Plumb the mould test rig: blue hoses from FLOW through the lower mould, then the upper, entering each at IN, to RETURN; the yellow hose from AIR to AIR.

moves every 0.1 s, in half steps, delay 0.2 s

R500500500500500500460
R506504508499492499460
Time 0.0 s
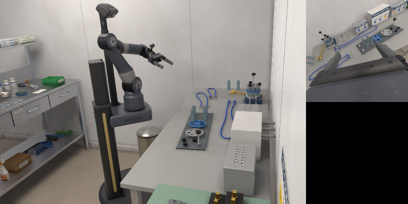C518 R517591717573545447442499419110e427538684

R514512521497480500460
R517518532494472500460
R520522540492468500460
R525526547490464502460
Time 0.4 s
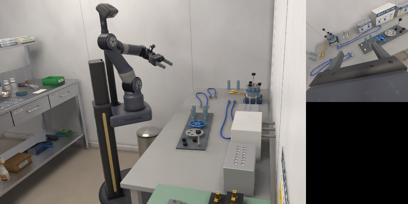C518 R518592720577544454450498414085e427539683

R527528548489464503460
R527528548488466505467
R528530552488466505500
R530530554488466508500
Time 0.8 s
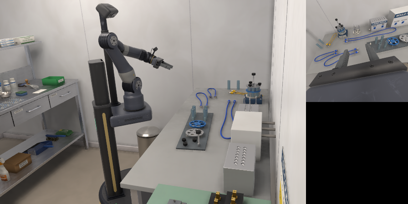C518 R524598731586542472474490404049e428537685

R528532555488466508500
R527532557488466508500
R527534557488464511500
R524534557491466510500
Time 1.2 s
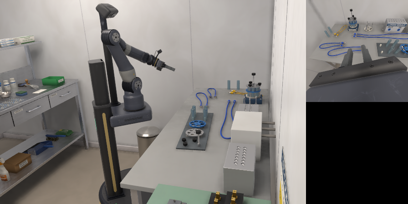C518 R530605743589545490499480402029e431533693

R524536557491466510500
R523536558492466512500
R521534557492466512500
R518536557494464513500
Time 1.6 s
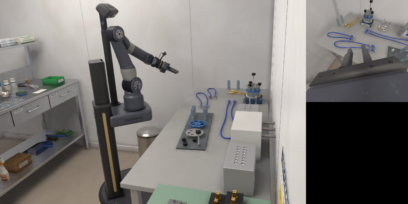C518 R535613755585552509526473407029e437530704

R518536557495464512500
R517536556496466513500
R517536556496466513500
R517536556499466513500
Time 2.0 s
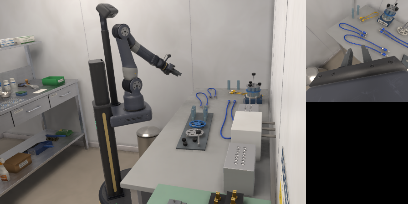C518 R539621768575560527551472419029e446527714

R515534554499466513500
R514534553499464513500
R513534552499464513500
R513534552502466513500
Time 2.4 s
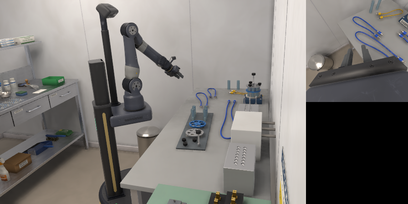C518 R543629781560567544573477436029e458527723

R512532549503466511500
R511532550503466511500
R510532549503466511500
R510532549503464511500
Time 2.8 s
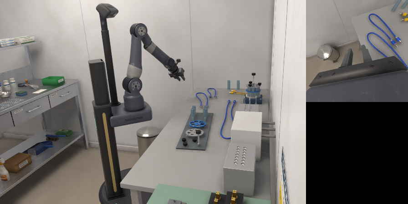C518 R546636792540572558589486457029e473530731

R511532548505466510500
R511532545506466508500
R509530546506464508500
R509528546507464507500
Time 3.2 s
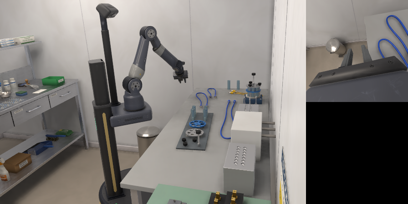C518 R548644803517572567598494482029e488536738

R509530546507464507500
R509530543509464505500
R508528542507464504500
R508526539507468501500
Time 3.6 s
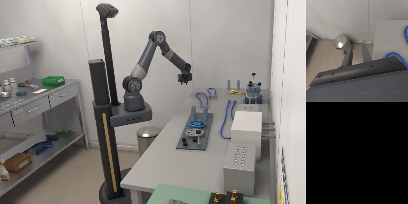C518 R550651814494569572600500509029e502546745

R508522536507472501500
R503516524504480501500
R500506508503492500500
hold
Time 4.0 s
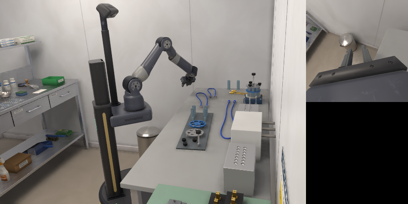C518 R552656822475565572595500532029e513557751

hold
R500498497500500500500
hold
B500500499
B502499492
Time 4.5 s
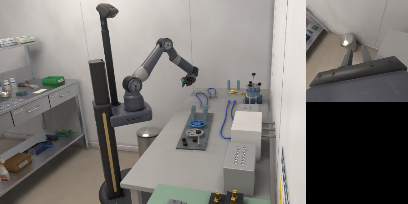C518 R552657823474565572594500534029e514559752

B506498481
B509497468
R501498499 B512495456
B515494445
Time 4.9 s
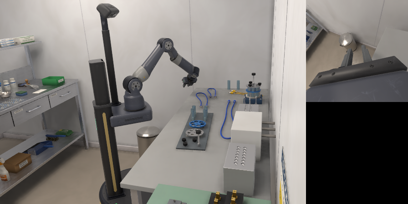C518 R556657820476565572595500531029e517559750

B518493437
B519492431
B520491427
B520491425
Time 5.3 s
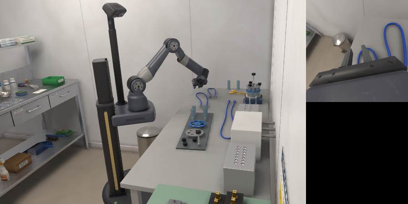C518 R578657799488565575599500516029e528559737

B521491425
B520491428
B519492433
B516493440
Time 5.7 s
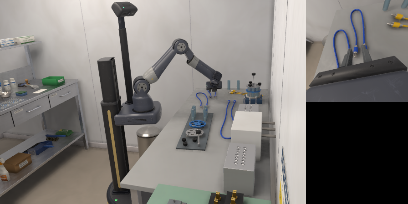C518 R603657764505565576600500493029e540559715

B513495450
B511496460
B508497472
B504498486
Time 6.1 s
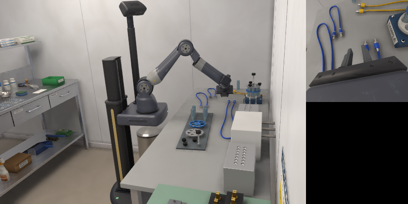C518 R617657732519565574597500475029e546559695

hold
hold
hold
hold
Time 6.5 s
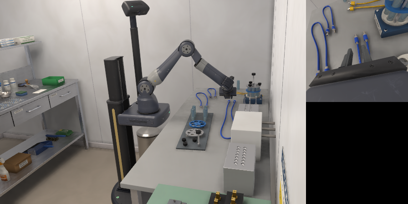C518 R619657722523565573595500470029e547559689

hold
hold
R501508511
R504516525
R508524536
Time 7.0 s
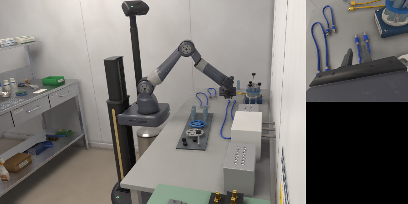C518 R620657722523565573595500470029e547559689

R509526541501502499500
R509528541
R506526538
R506520529
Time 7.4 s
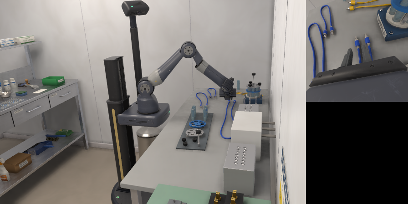C518 R621662729523564573595500470029e550563693

R504516522
R504514517
R502512515
R502506510
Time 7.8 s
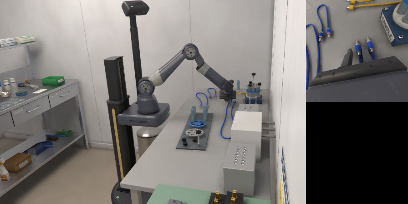C518 R623667736524564573595500469029e553566696

hold
hold
R497498497500502500471
hold
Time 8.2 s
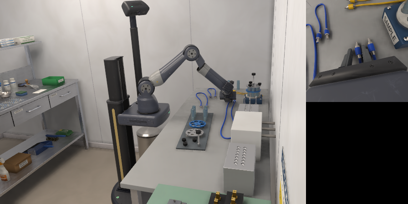C518 R624669739524564573595500469029e554568698

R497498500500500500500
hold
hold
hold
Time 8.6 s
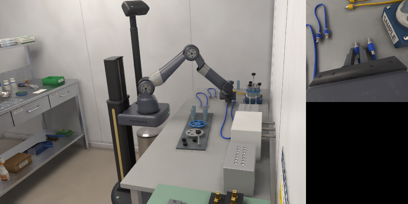C518 R624669739524564573595500469017e554568698

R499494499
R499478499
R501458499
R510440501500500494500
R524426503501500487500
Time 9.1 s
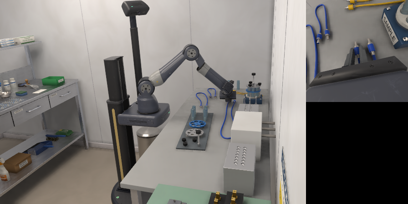C518 R624667739524564573595500469016e553567698

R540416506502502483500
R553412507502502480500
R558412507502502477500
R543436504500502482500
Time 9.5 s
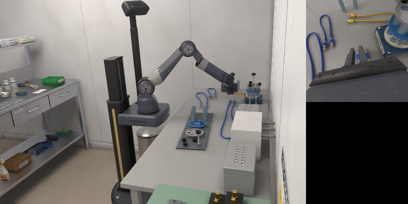C518 R630653739529562573595493468011e549561698

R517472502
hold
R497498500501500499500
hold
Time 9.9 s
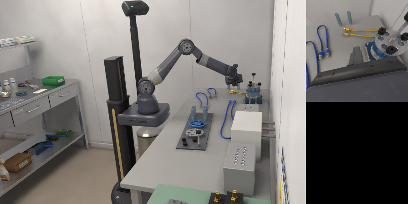C518 R639640740537558573593482467000e547558699

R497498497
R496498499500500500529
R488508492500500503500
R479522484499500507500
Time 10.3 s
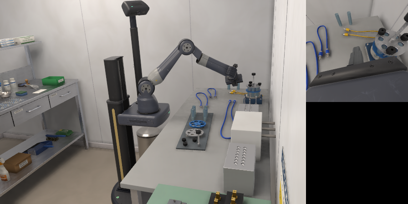C518 R639640741537558573593481467000e547558699

R465540471498500511500
R453552463499500516500
R447558457501500517500
R448560459500498518500
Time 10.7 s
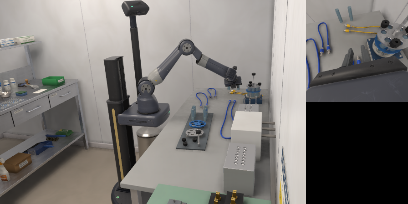C518 R635645737534560572593486467029e547559697

R459548465499498516500
R470532476499500510500
R482514487
hold
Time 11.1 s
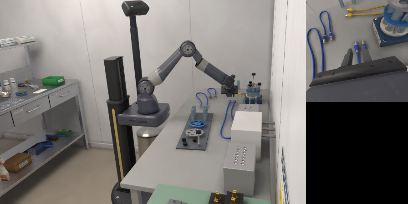C518 R625657729526564573595498468029e549561693

hold
R497498500
R499500501
R501508511
R503516524
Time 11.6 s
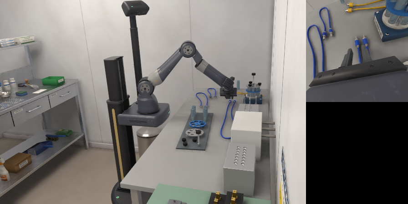C518 R623659727525564572595500468029e549561692

R505524534501502501500
R506528535
R506524529
R504518522
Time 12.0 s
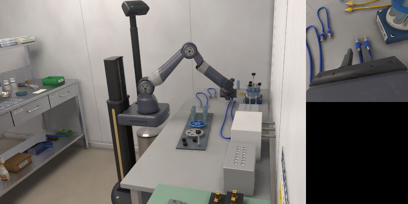C518 R624664733525564572594500467029e551564694

R504514520
R504514517
R502508510
hold
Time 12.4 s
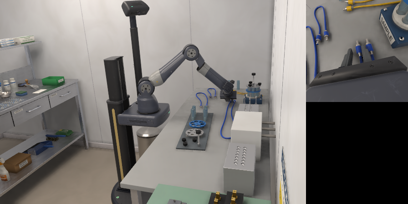C518 R625668738525564572594501467029e554567697

hold
R499498499499500499471
hold
hold
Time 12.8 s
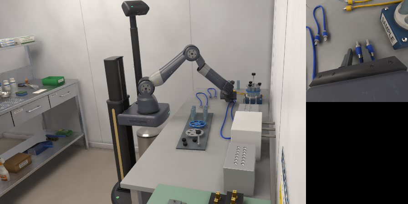C518 R626669739525564572594500467028e554568698

hold
R496494499
R496478499
R499458499
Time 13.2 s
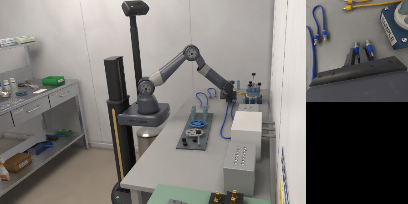C518 R626669739525565572594500467016e554568698

R500436497501502496500
R500418497501502493500
R500404497501502490500
R501396496502502486500
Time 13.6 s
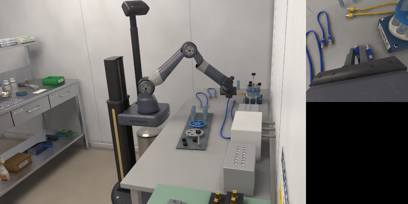C518 R626659739527564572594498466016e551563698

R502392491503502484500
R505396486502502483500
R513400471502506483500
R522404455503512481500
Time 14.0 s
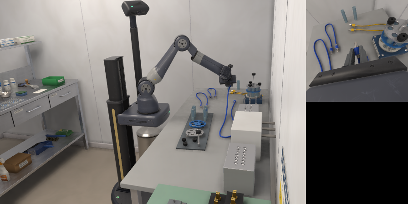C518 R627637738535560572593489464016e540552698

R529418438502514483500
R532432426502516486500
R537444417504518487500
R537458415502518489500
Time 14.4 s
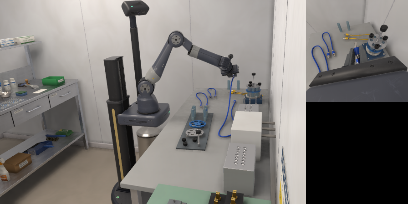C518 R632618727548553569587478457016e532545695

R530470428501514490500
R521480447501510493500
R511490473
hold
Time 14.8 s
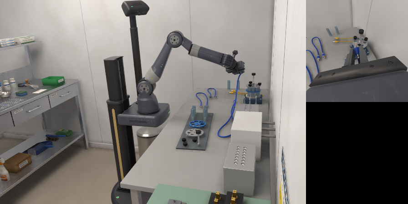C518 R640610710560548564580472446016e530544689

R499496499500502500500
hold
hold
hold
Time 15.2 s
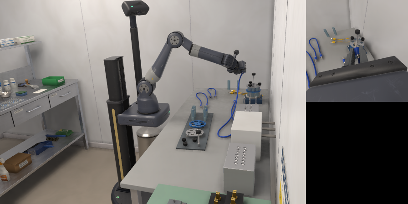C518 R641609708562547563578472445016e531544688

B500499500
B500494500
B500485500
R496498496 B500475500
B500466500
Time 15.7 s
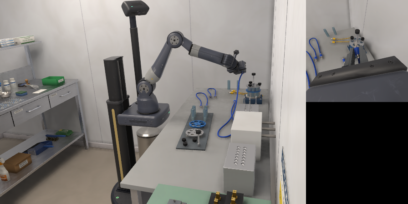C518 R641609707561548563578472445016e530544687

B500457501
B500450501
B500443501
B500439500
